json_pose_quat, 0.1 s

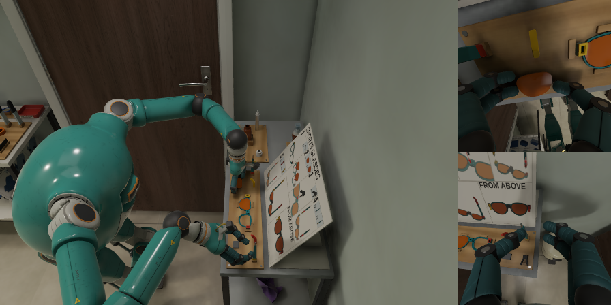R 551 -246 142, 76 9 -64, 11 -99 -1, 27, tips 0 -23 145, 12 22 146, -12 22 147. L 530 112 15, 0 0 -100, -26 -97 0, 53, tips 0 36 131, 12 -37 134, -12 -31 131. Camera 529 -755 1010, -2 72 -69, 100 1 -2
{"right": {"position": [0.551, -0.246, 0.142], "rotation": [0.027, -0.905, -0.047, -0.421], "gripper": 0.027, "thumb": [0.000, -0.023, 0.145], "index": [0.012, 0.022, 0.146], "middle": [-0.012, 0.022, 0.147]}, "left": {"position": [0.530, 0.112, 0.015], "rotation": [0.000, 0.992, -0.130, 0.001], "gripper": 0.053, "thumb": [0.000, 0.036, 0.131], "index": [0.012, -0.037, 0.134], "middle": [-0.012, -0.031, 0.131]}}

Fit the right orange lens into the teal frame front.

{"right": {"index": [0.012, 0.022, 0.147]}, "left": {"rotation": [0.000, 0.992, -0.127, 0.001], "index": [0.012, -0.035, 0.133], "middle": [-0.012, -0.033, 0.133]}}
